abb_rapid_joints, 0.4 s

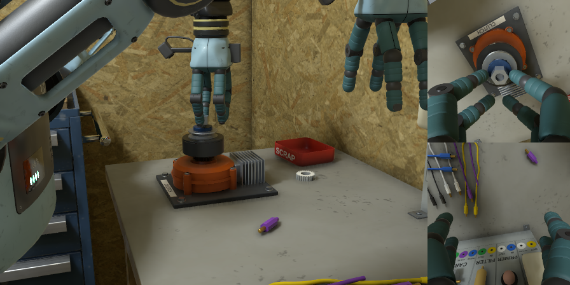R joints 132 -1 -128 43 -36 99 123, 545 -62 217, 0 0 -100, 0 100 0, 112, tips 19 -66 131, 19 66 131, -19 66 131, -19 -66 131. L joints 145 57 -119 121 -57 93 131, 368 214 135, 0 0 -100, 28 96 0, 25, tips 19 20 131, 19 -21 131, -19 -13 128, -19 13 128. Torso joints 560. Base. Camera 279 -623 313, 10 96 -26, 99 -11 -2
T_ROB_R: MoveAbsJ [131.6,-0.5,-128.3,43.3,-36.3,99.4,123.5], vmax, fine, tool0;
T_ROB_R: g_MoveTo 111.7;
T_ROB_R: Set_thumb [18.6,-65.8,131.2];
T_ROB_R: Set_index [18.6,65.7,131.2];
T_ROB_R: Set_middle [-18.6,65.7,131.2];
T_ROB_R: Set_ring [-18.6,-65.7,131.2];
T_ROB_L: MoveAbsJ [144.6,57.5,-119.3,120.9,-57.4,92.6,130.6], vmax, fine, tool0;
T_ROB_L: g_MoveTo 24.8;
T_ROB_L: Set_thumb [18.9,20.4,130.7];
T_ROB_L: Set_index [18.6,-20.6,130.8];
T_ROB_L: Set_middle [-18.6,-12.6,128.1];
T_ROB_L: Set_ring [-18.6,12.8,128.1];
Set_torso [560.0];
Set_base [0.0,0.0,0.0];

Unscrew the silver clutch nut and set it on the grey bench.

T_ROB_R: MoveAbsJ [131.6,-0.6,-128.3,43.1,-36.3,99.5,123.5], vmax, fine, tool0;
T_ROB_L: MoveAbsJ [138.8,58.3,-111.2,123.6,-58.0,94.7,71.7], vmax, fine, tool0;
T_ROB_L: g_MoveTo 28.7;
T_ROB_L: Set_thumb [18.9,22.4,130.6];
T_ROB_L: Set_index [18.6,-22.3,130.8];
T_ROB_L: Set_middle [-18.6,-21.9,130.9];
T_ROB_L: Set_ring [-18.6,21.3,130.9];
Set_base [-0.2,-0.1,0.0];
